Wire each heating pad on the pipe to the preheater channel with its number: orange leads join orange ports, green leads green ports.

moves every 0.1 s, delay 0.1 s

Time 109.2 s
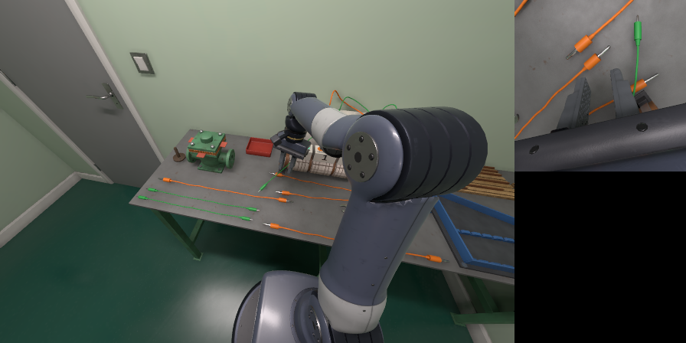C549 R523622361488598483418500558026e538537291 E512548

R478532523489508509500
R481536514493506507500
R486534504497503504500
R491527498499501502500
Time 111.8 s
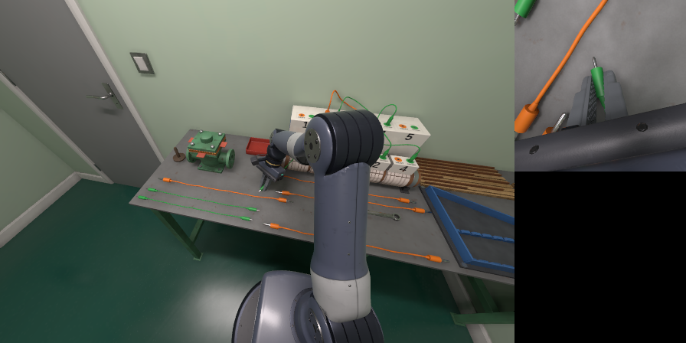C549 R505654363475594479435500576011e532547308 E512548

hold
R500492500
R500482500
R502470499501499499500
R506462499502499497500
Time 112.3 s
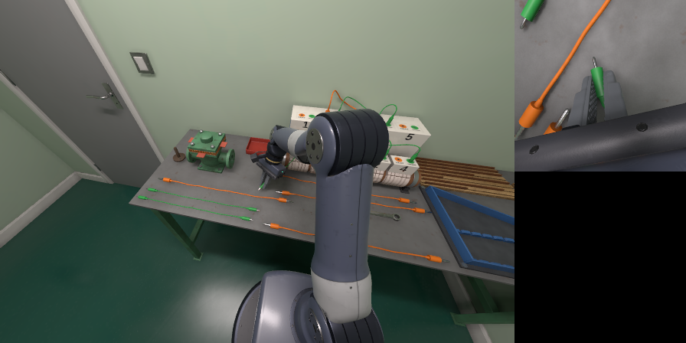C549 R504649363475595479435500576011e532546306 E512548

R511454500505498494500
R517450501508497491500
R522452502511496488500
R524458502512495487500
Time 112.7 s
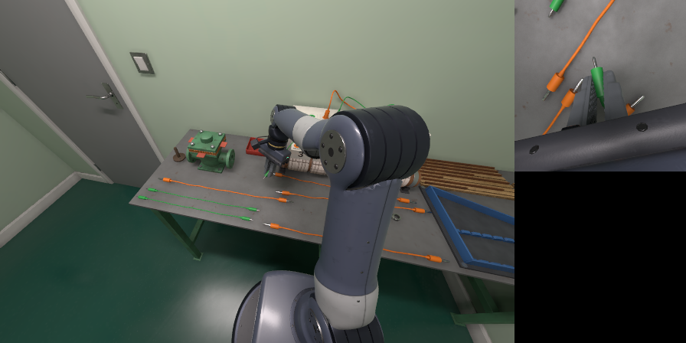C549 R510629364486598487432500573011e534539295 E512548

R525461503513495487500
R526462504513496487500
R526461506513496487500
R526462510514496487500
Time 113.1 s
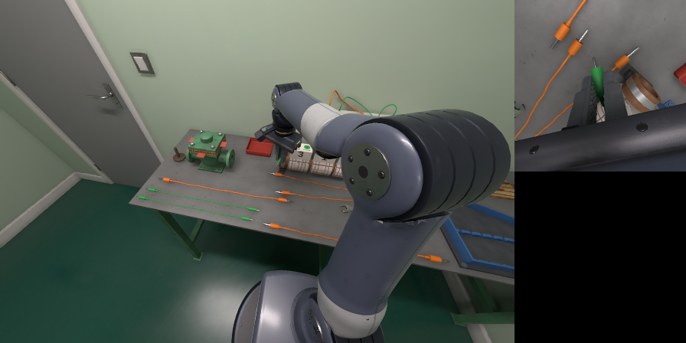C549 R521611365506600506427500568011e536534282 E512548

R527463516514496487500
R527464520514495488500
R527464527514495488500
R528464534515496488500
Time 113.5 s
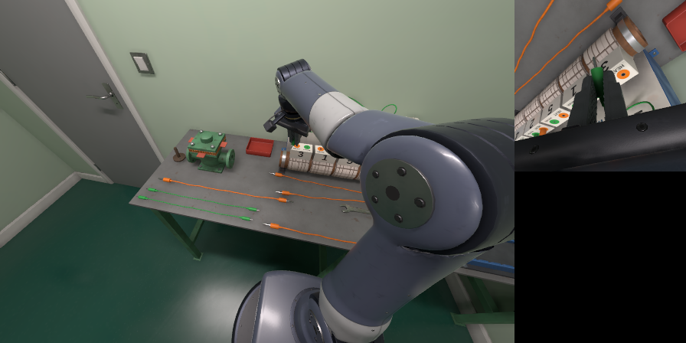C549 R532595373523593528422500563011e537531274 E512548

R528469540514496489500
R527472544514496490500
R525475548513496491500
R524476549512497492500
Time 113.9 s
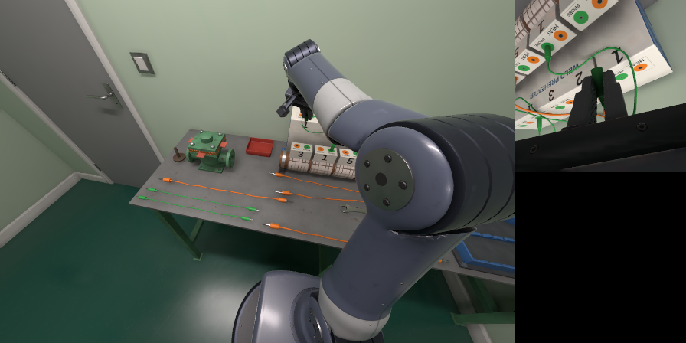C549 R544581391534581548419500558011e538532278 E512548

R523478550512497492500
R522482548512497492500
R520497542511497493500
R516516532509497495500
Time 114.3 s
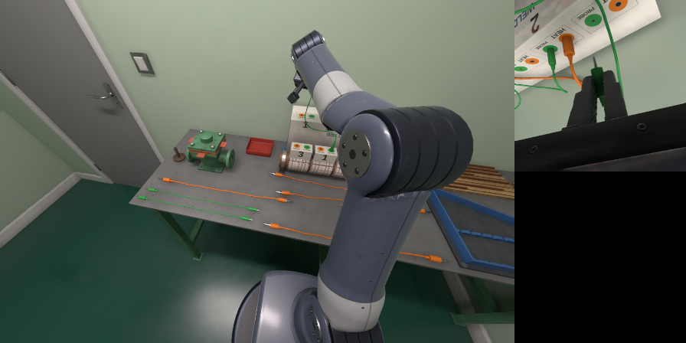C549 R553573413541567562416500554011e538537290 E512548

R508529517
R503534504
R500528498
R500519497
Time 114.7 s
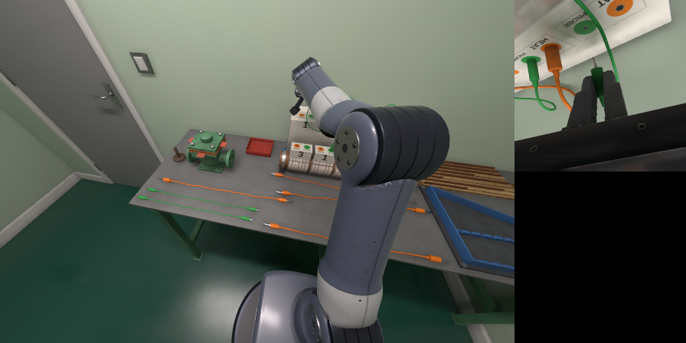C549 R556585419541562567415500553011e539539295 E512548

R500510498500500500500
hold
hold
hold
R501504498
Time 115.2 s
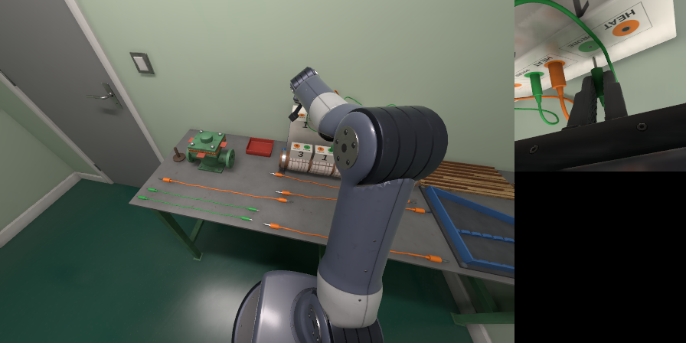C549 R556589419541562567415500552011e539539296 E512548

R502508498
R502508499
R501505499
R500505499
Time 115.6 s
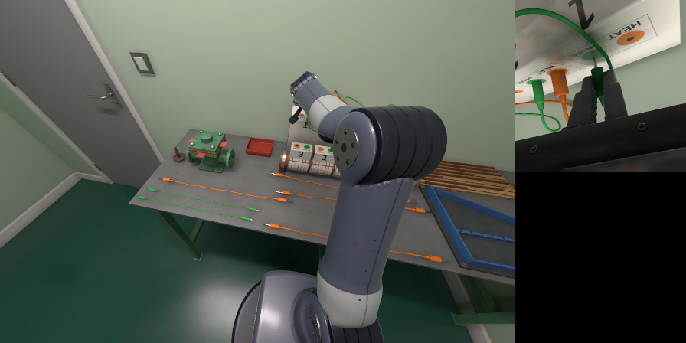C549 R557592419541562567415500552011e539539296 E512548

R500504499
R501503498
hold
R501501498
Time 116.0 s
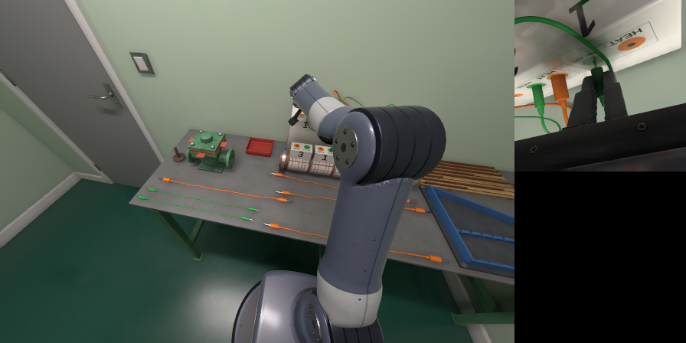C549 R556594419541562567415500552011e539540296 E512548

hold
R501502498
R501509499
R501515499
R501516499
R501518500
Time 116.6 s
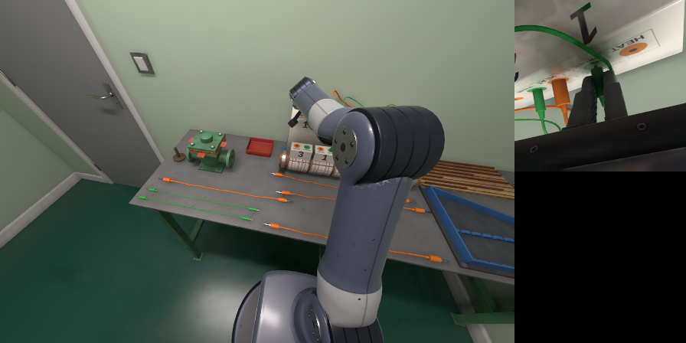C549 R556595419541561568415500552011e539540297 E512548

R502516500497500501500
R502515500
R501510499497501501500
R501505499
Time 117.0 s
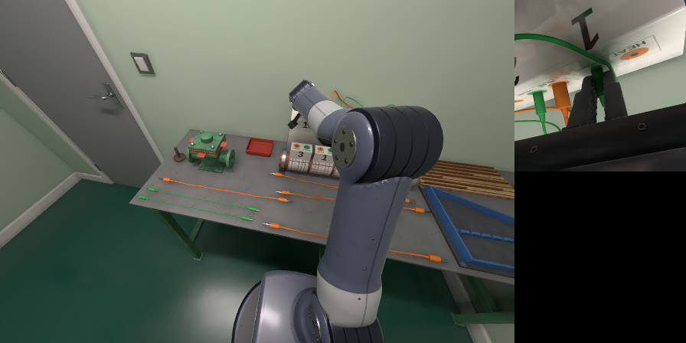C549 R556596419541560568415500552011e539540297 E512548

R501501499
R501499499
R501498499499500500500
hold
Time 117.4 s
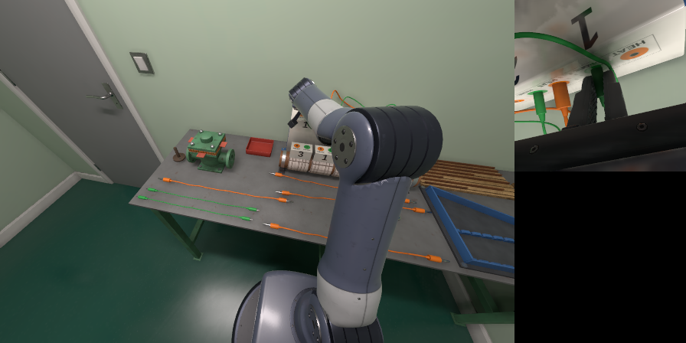C549 R556596419541562567415500553011e539540297 E512548

hold
R501499498500500500512
R500498497
R496492490
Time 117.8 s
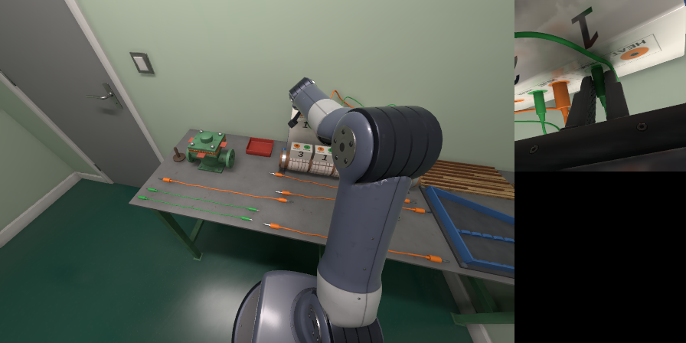C549 R556596419542562567415501553018e539540297 E512548

R490486482
R487486469497503502500
R487492459493507505507
R488499453490509507500
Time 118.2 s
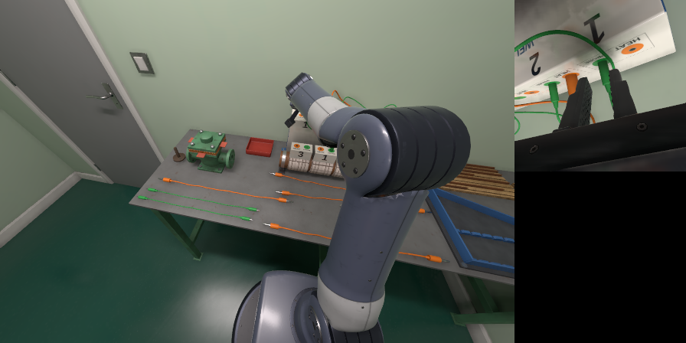C549 R552591409542565563417501555027e538537290 E512548

R490505450488511509500
R490507449488512510500
R490507449488512511500
R489507450489512511500
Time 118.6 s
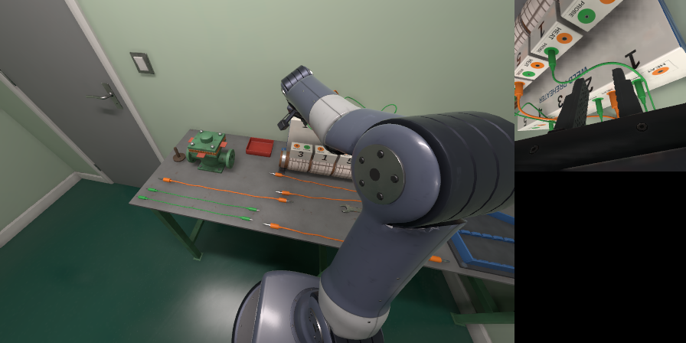C549 R547593388542579545427500568030e538533280 E512548

R489507450489512511500
R489507450489512512500
R489507450490512513500
R489508453491512513500
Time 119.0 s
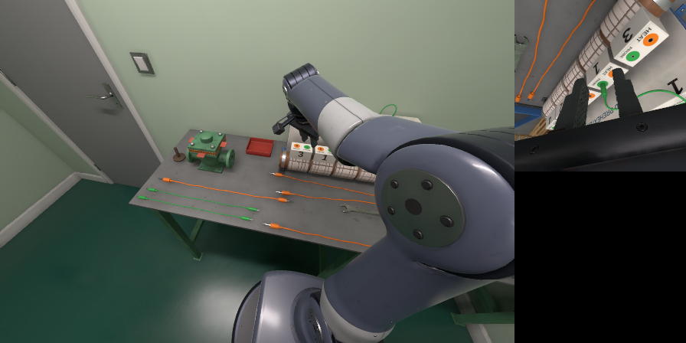C549 R542596366533591525440500580030e539530270 E512548

R489509456491512513500
R490510458491512514500
R491510460492512514500
R491511463493512514500
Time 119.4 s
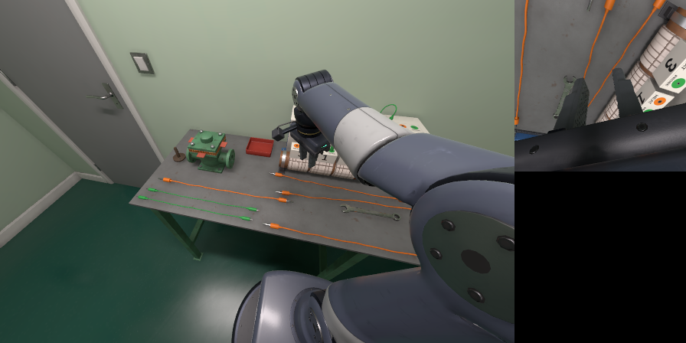C549 R538600348517598508455500589030e541529261 E512548

R491513466494512514500
R493514469495512515500
R494515472495512515500
R494516476496511515500
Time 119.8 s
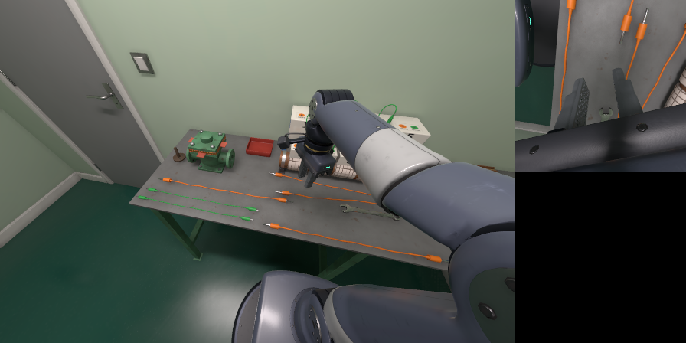C549 R534606333496600499472500596030e542529252 E512548

R495517479497511515500
R496519481497512515500
R497520485498512515500
R498522488499512515500
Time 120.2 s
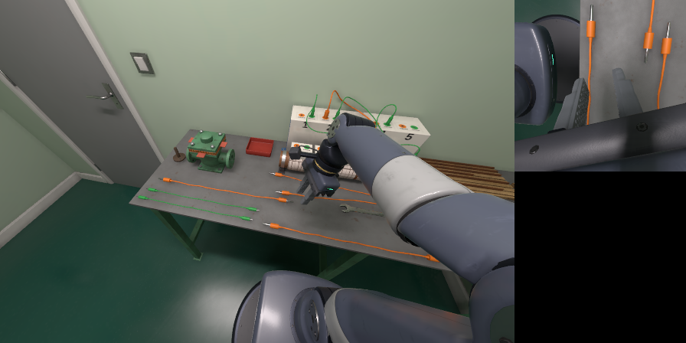C549 R532614324473596497490500599030e542529246 E512548

R499522490500511515500
R500523491500511515500
R500523491501512515500
R497528493502512514500
